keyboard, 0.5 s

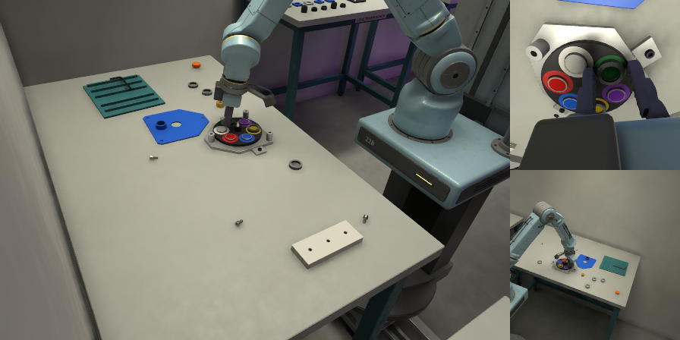R -40 507 829, -14 99 0, -3 0 100, 35. Base. Camera 543, 4 62 78, 100 -6 0

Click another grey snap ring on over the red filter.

> d22 r39 s21 e5 z3
